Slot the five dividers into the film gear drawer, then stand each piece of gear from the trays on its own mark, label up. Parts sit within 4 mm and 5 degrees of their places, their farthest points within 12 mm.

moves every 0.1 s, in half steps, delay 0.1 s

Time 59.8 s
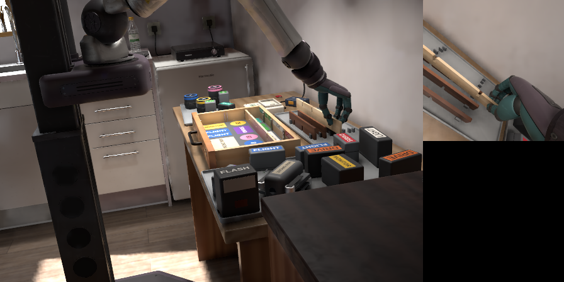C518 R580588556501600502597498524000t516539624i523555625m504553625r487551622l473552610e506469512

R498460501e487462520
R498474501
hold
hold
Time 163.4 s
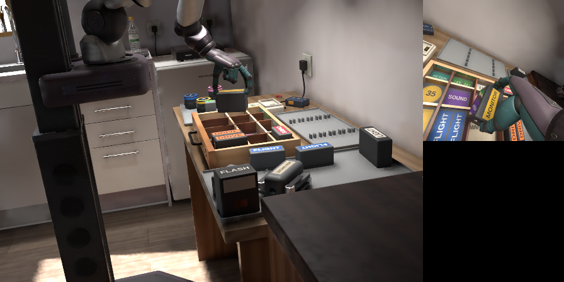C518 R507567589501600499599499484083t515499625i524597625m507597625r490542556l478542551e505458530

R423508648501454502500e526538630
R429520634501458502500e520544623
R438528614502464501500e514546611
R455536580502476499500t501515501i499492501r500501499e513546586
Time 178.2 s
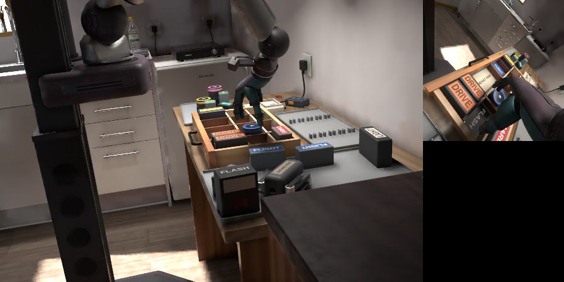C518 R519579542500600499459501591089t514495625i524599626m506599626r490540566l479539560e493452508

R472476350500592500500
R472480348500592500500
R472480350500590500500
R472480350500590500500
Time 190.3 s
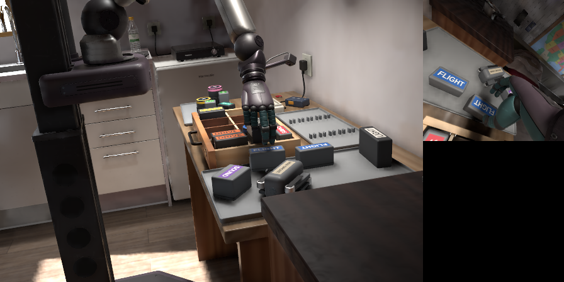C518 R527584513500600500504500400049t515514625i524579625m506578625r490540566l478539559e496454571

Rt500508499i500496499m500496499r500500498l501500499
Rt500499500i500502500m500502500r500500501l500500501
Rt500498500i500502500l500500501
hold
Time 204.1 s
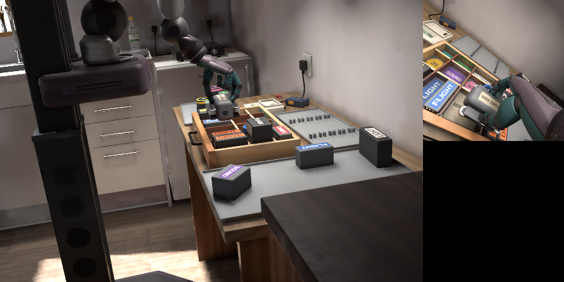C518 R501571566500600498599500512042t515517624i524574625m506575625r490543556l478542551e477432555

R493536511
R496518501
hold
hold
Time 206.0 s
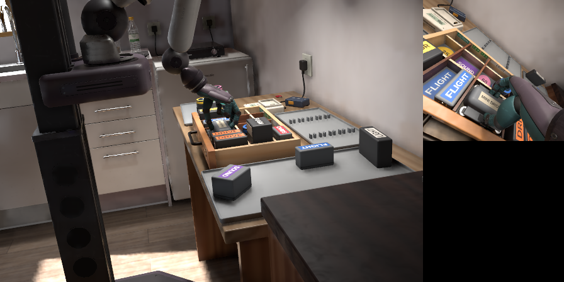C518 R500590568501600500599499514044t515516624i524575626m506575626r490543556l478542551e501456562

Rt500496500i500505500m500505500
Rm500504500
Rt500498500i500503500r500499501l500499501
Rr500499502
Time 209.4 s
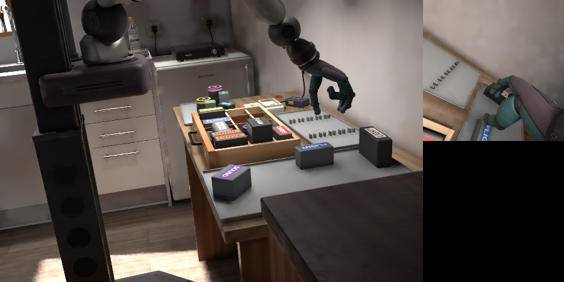C518 R575573522499600500600501508047t515516624i524578625m506578625r490540566l479539559e495453511

R605522433499504498500
R579526450
R551526468
R528526481
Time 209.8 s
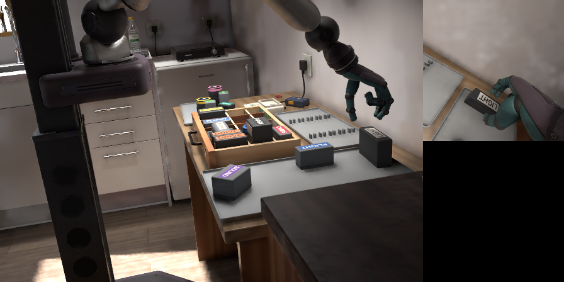C518 R591577512499600500600501506047t515516624i524578625m506578625r490540566l479539559e500465504

hold
R505510496
hold
hold
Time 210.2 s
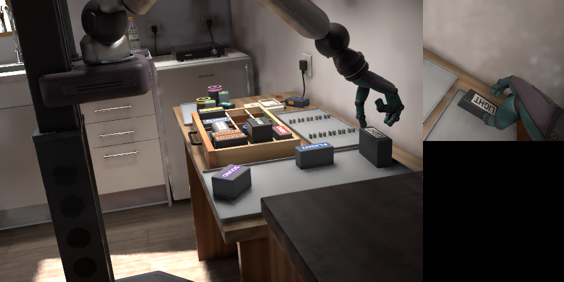C518 R594580510500600500600500506047t515516624i524578625m506578625r490540566l479539559e502468503

R498498501
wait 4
R499496502
hold
hold
hold
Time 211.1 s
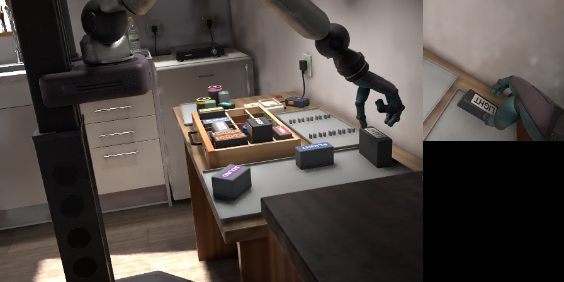C518 R594580510500600499600500506047t515516624i524578625m506578625r490540566l479539559e502468503

hold
R497514505
R496528507
R496542507
R497542505t500505500i500496500m500495500
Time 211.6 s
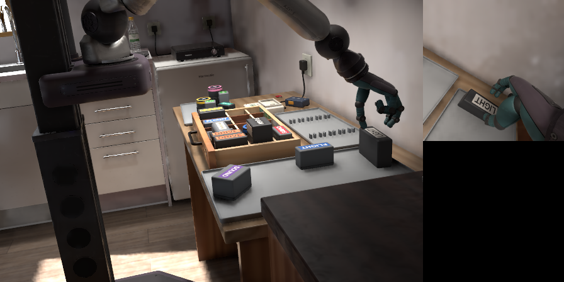C518 R594582511500600499600500506047t515516624i524578625m506578625r490540566l479539559e503470504

R497534503
R498522501t500505500i500496500m500495500
Rt500504500i500496500m500495500
Rt500504500i500496500m500495500
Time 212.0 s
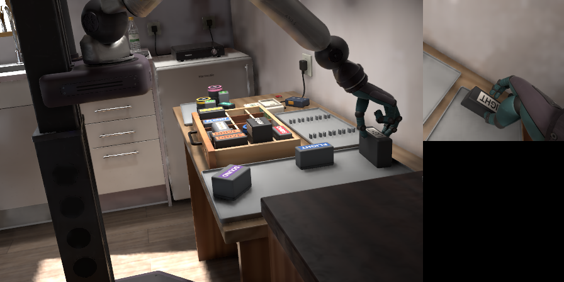C518 R594587511500600499600500506037t515521625i524574625m506573625r490540566l479539559e504473504

Rt500499500i500496500m500495500
Rt500499500i500496501m500500499
Rt500505499i500499500m500498499
Rt501513498i499498500m500496499r500500498l500501498
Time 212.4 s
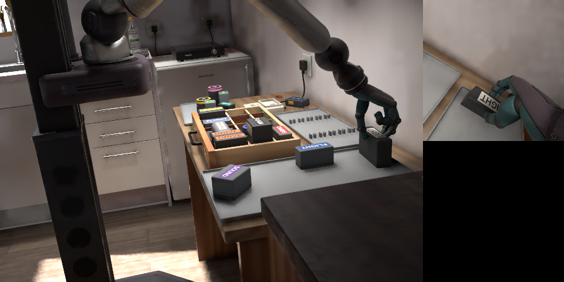C518 R594587511500600499600500506035t515520625i524570626m507570625r490540566l479539559e504473504

Rt501518496i499496498m500493498r500500497l500500497
Rt501517496i499494498m499492498l501500497
R499490502t501517496i499492498m499491497r500500497l501501497
R499476502500502500500r500500497l501501498
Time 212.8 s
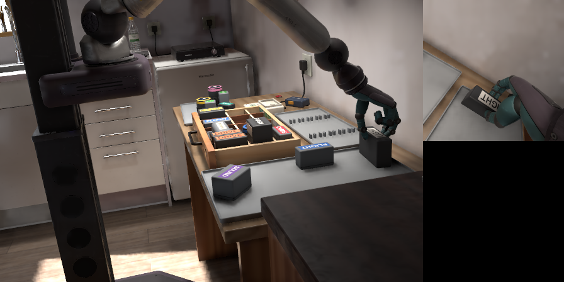C518 R594588511500600499600500506032t515523624i523570625m506570625r490540563l479539556e504473504

R492456509500510500500l500500498
R481432520500526500500r500500497l500500498
R467424535500546500500
R456426549500564500500r500501497l500501498
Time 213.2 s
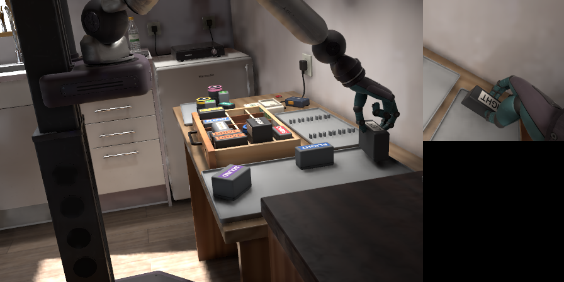C518 R592581514499600500600501496032t515523624i523570625m506570625r491540559l479540553e504464513

R449436553499576498500
R447444553499582498500
R447450553497586497500r499501498l500501499
R446456556497588497500
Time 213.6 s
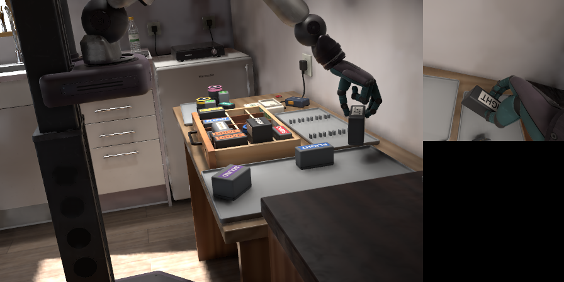C518 R584573522499600500590501457032t515523624i523570625m506570625r490541557l479541552e503455551

R445464560498592499500
R442468565498594499500
R442474565498594499500e441566668
R440478566498594499500e446566635
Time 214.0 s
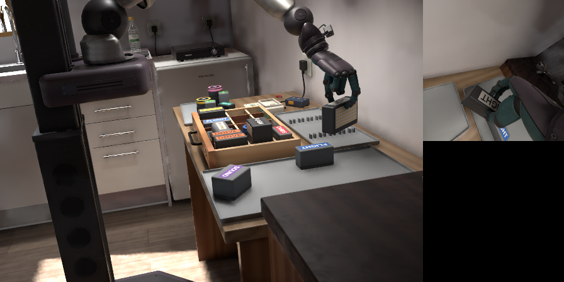C518 R575569531499600500560501420032t515523624i523570625m506570625r490542556l478541551e495462583

R440482564498594499500e453562603
R438486564498594499500
R438488564498594501500
R438490564498594501500t500516496r500501499
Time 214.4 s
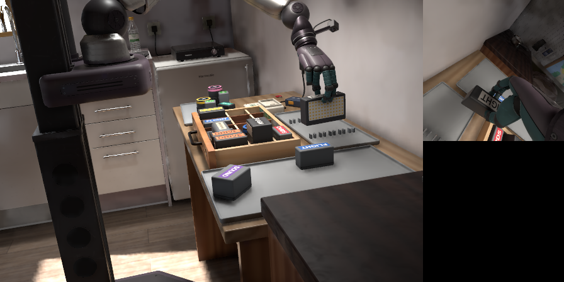C518 R566567541500600500515500401032t515523624i523570625m506570625r490542556l478541551e488471598

R437492562501594502500
R435492563501594502500
R435492563501594502500
R435494563501594502500
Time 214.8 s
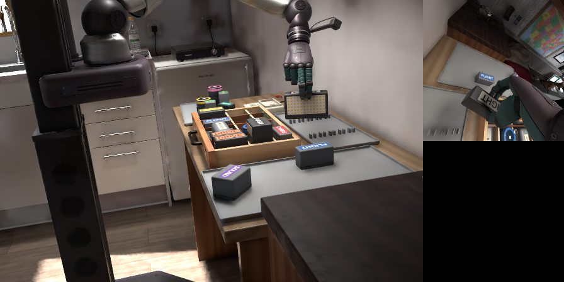C518 R557566551501600500467500406032t515523624i523570625m506570625r490543556l478541551e487476601

R437496562501594502500
R437500561501594502500
R437502561501594502500
R437506561501592502500
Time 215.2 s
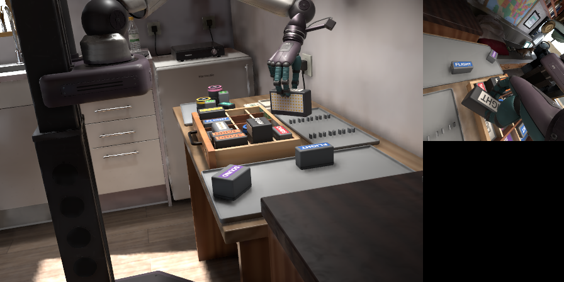C518 R548566561501600500426501433032t515523624i523570625m506570625r490543556l478541551e488478601

R438510560501590502500
R443518554501584502500
R449526546501572502500
R463532532501552502500e507516502
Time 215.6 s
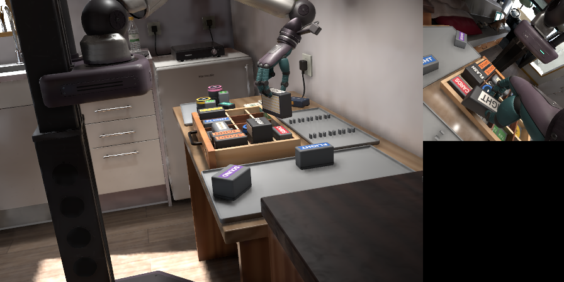C518 R539569570501600500404501471032t515523624i523570625m506570625r490543556l478541551e488478601

R477532519501532502500
R488524510
R493512504502508499500
hold
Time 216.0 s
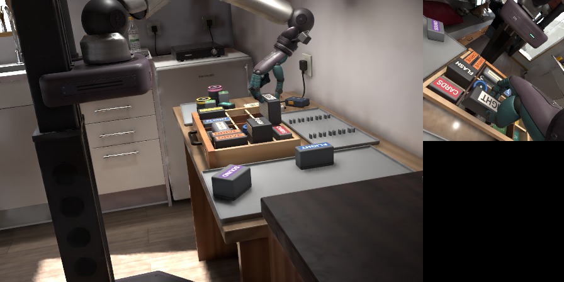C518 R536573573500600499401500485032t515523624i523570625m506570625r490543556l478541551e489480601

hold
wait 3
R499496496
R498498494
hold
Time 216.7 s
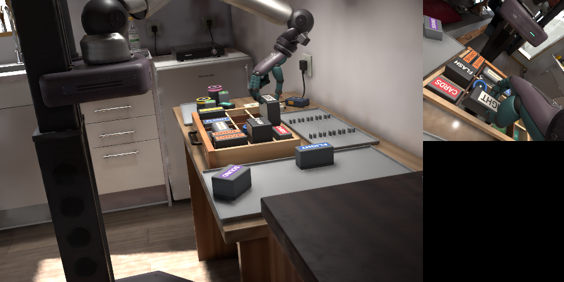C518 R536573573500600500401500486032t515523624i523570625m506570625r490543556l478541551e489480601

R498498494
hold
hold
R499498498
R499512498501500502500
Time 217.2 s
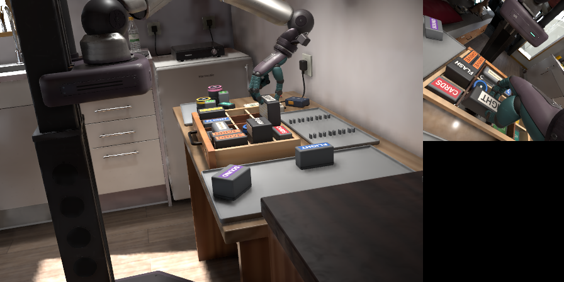C518 R536574572500600500401500486032t515523624i523570625m506570625r490543556l478541551e489480601

R498528499501498502500
R498546499
R499556498
R499554498
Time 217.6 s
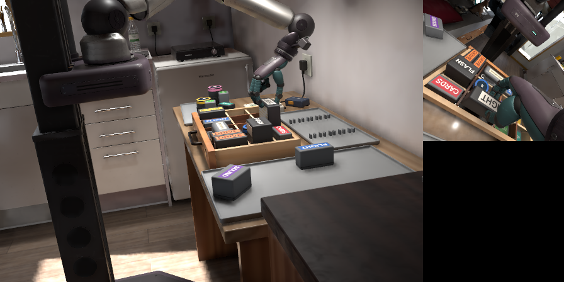C518 R536577572500600500401500485032t515523624i523570625m506570625r490543556l478541551e490482601

R501546498t500512498i500494499m500493499
R499530498t500504500i500498500m500498500
R500518500t500499500i500501500m500501500
Rt500497500i500503500m500503499
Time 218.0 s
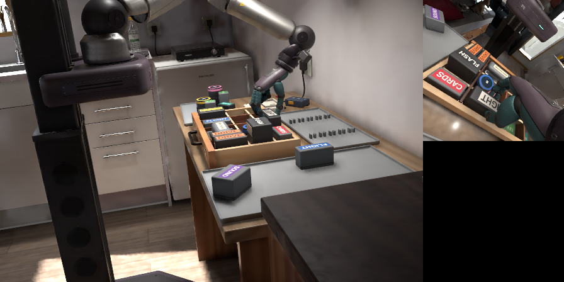C518 R536585572499600500401499485033t514522625i524570625m506570626r490543556l478541551e492487601

Rt500496499i500505499m500504499
Ri500504500
Rt500498500i500502500m500503500r500499502l500499502
Rr500499503l501497503
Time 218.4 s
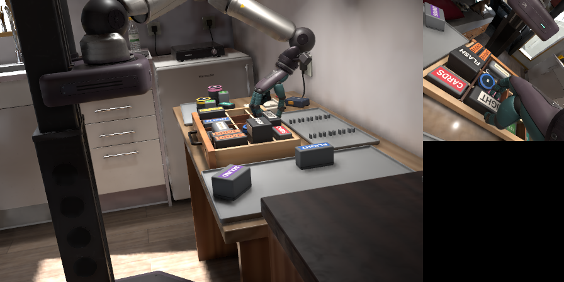C518 R537586572500600500401500485042t514518624i524575625m506574625r490543556l478541551e493488600

Rr500498507l500498505
R499496496r500499506
R498482494l500500502
R500462487t501494500i500506500m500506500r500500502l501500502
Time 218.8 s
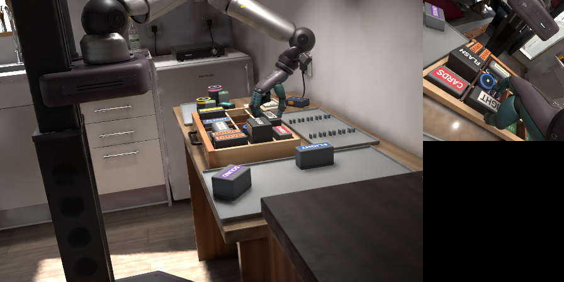C518 R537586572500600500401500485043t514518624i524575625m506576625r490540563l478539556e493487600

R510442462t501483500i500518500m500518500r500500502e503474489
R521430431t501475500i500526500m500526500r500500502e512470476
R533436392m500520500r500500502l500500502e533482457
R541450363t500489499
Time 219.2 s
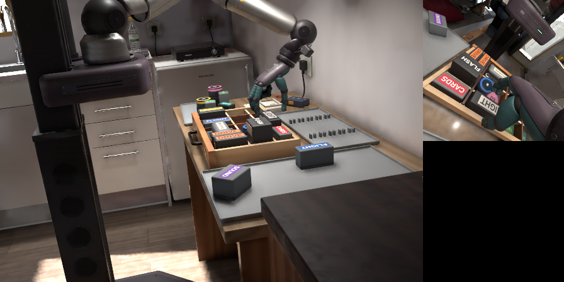C518 R538578567500600500401500485084t515498625i524597626m506597626r490540565l479539558e494483598

R546470347500498500500
R548484338
R549498335
R549508333
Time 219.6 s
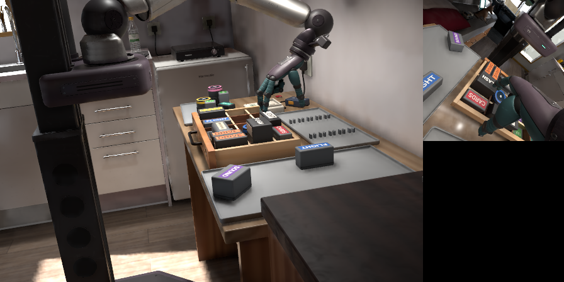C518 R546573544499600500401500484095t515492624i524602625m506602625r490540566l478539559e504484585

R548520338498498499500e565548395
R543534350e559560397
R535544379
R524550412
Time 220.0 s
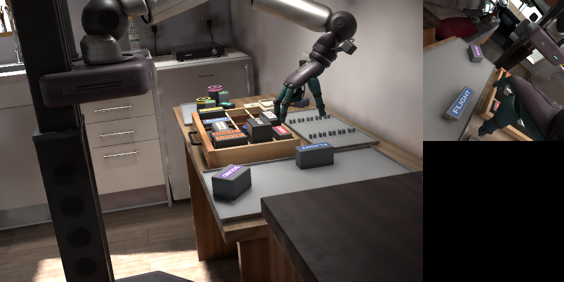C518 R553577520499600500401499484095t515492624i524602625m506602625r490540566l478539559e513492569

R513546446
R506538471
R501524489
R499514496
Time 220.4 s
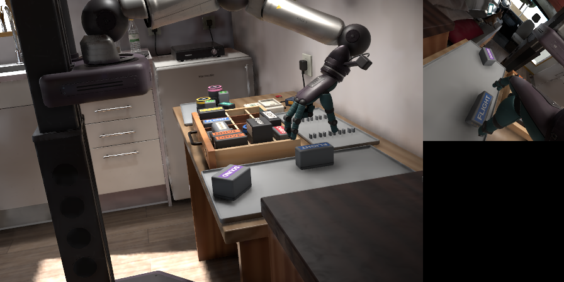C518 R556584511500600499401500483095t515492624i524602625m506602625r490540566l478539559e516497563

hold
hold
hold
hold
